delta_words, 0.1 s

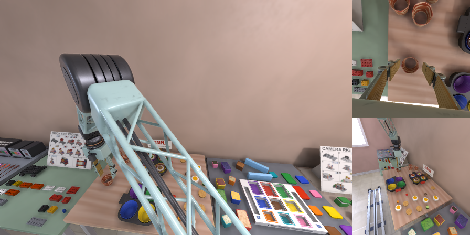R -456 671 539, 0 100 1, 99 0 -16, 83. Base. Camera 1597, 0 44 90, 100 0 0

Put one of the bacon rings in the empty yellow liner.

R left 3 down 13 near 8 tipaway 0 B500500500
